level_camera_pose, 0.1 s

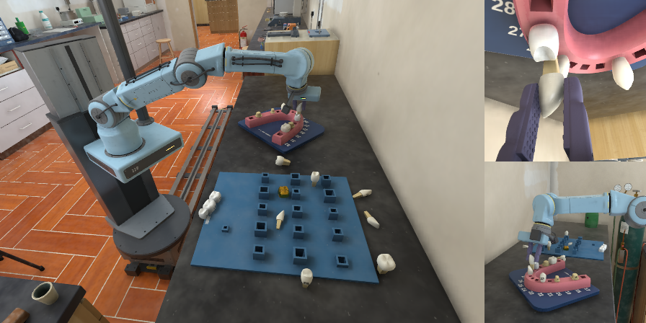R 180 395 841, 13 91 40, -95 0 32, 20. Camera 491, -4 61 79, 100 6 0
R545599460513591540405500532020

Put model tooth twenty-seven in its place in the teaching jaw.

R545601460513591540405500532000
